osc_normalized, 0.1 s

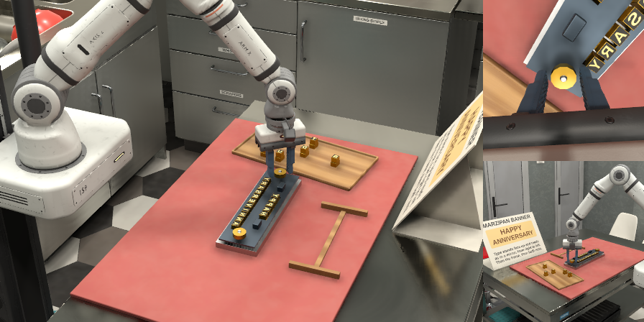R 543 242 932, 1 0 -100, -75 -66 0, 37. Base. Camera 1153 -1273 1982, -36 77 -53, 91 41 -2

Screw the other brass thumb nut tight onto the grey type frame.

[0.000, 0.000, 0.000, 0.000, 0.000, 0.000, 0.69, 0.000, 0.000, 0.000]
